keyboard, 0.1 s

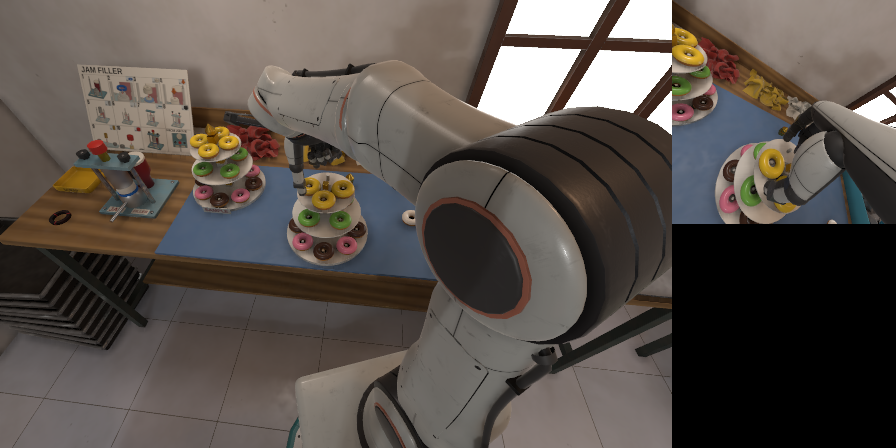R -66 494 582, 1 100 -2, 28 1 96, 56, tips 21 13 176, 21 119 178, 9 62 105, -14 57 94, -31 55 84. Base. Camera 725, 0 76 65, 100 0 0

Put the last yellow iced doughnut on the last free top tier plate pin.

> d17 r6 w8 e1
